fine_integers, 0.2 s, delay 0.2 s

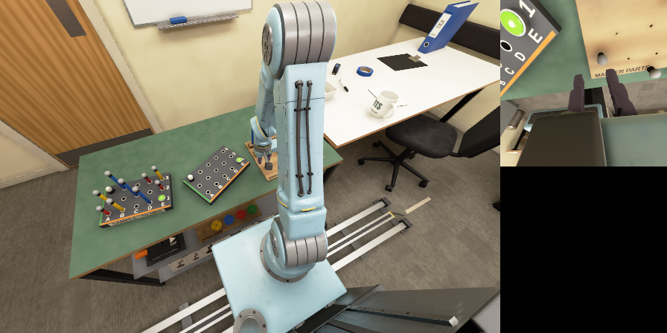R 408 -88 84, 1 0 -100, 0 -100 0, 30. Camera 5 153 698, 52 -25 -81, -43 -90 0
40794,-8797,8438,-31366,-25,-113,3034

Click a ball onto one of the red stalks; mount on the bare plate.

40263,-10952,6373,-31395,-29,-115,3032
